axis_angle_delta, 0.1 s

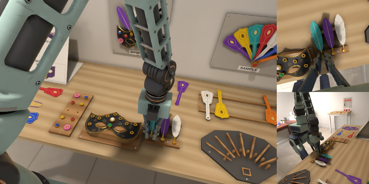R 388 -205 41, -1 0 -100, -2 -100 0, 12. Camera -31 -232 615, 73 14 -67, 21 -98 3

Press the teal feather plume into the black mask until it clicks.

position: 0.1 0.6 2.7; rotation: 0.00 0.00 -1.00 2.5; gripper: 0.0
